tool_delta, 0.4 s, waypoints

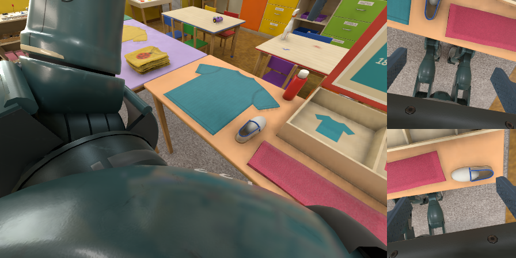R 544 82 -6, 0 100 0, 71 0 -71, 110. L 233 57 235, 0 100 0, 71 0 -71, 110. Base. Head 45 52. Camera 436, 0 79 62, 100 0 0

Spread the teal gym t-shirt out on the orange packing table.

R500500500 L500500500 B511551497
